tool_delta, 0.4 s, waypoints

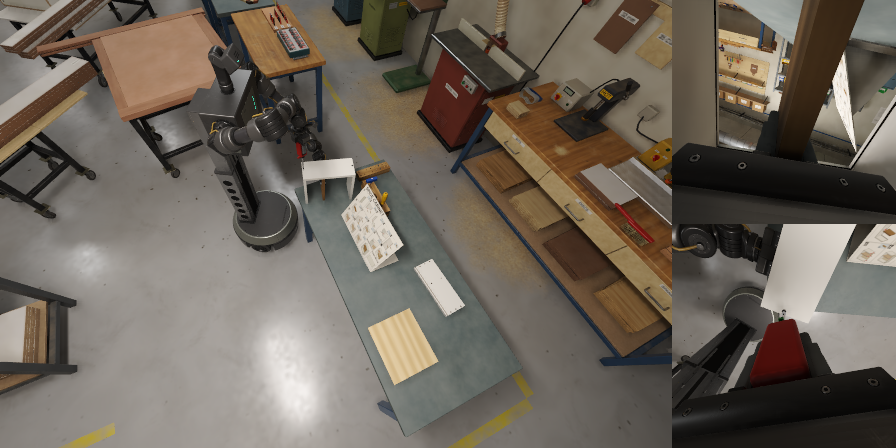R -145 1135 1071, 0 100 0, 66 0 -75, 42. L -32 1439 1081, 14 0 -99, 99 0 14, 16. Base. Camera 1575, 3 88 48, 100 -4 0

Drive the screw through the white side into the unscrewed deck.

R499500506500500502490 L498499500499499501484 B500500500
